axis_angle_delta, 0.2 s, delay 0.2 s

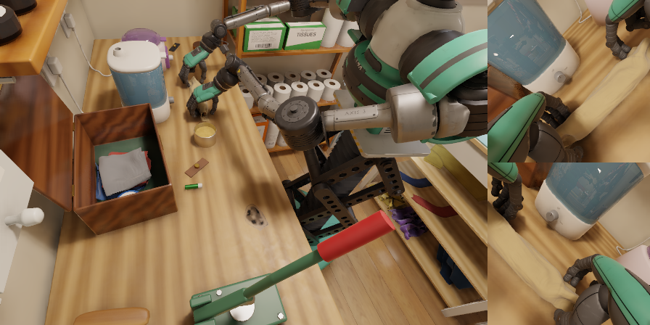R 546 -365 17, 2 0 -100, 92 40 2, 45, tips 15 18 124, 24 77 125, 6 78 125, -10 40 66, -21 39 59. L 501 -183 17, 3 0 -100, -100 3 -3, 44, tips 15 -18 124, 21 -76 125, 4 -77 125, -13 -77 122, -28 -79 109. Base. Camera 456 536 614, -11 -62 -78, -99 6 10

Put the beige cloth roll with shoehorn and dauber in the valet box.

right gripper: 3.8; thumb: 0.0 0.5 0.0; index: 0.0 -0.4 0.0; middle: 0.0 -0.4 0.0; ring: 0.0 0.0 -0.1; little: 0.0 0.0 0.0
left gripper: 3.4; thumb: 0.0 -0.7 -0.1; index: 0.0 0.5 -0.1; middle: 0.0 0.5 -0.1; ring: 0.0 0.8 0.0; little: 0.0 0.7 0.0
base: 0.0 0.0 0.0
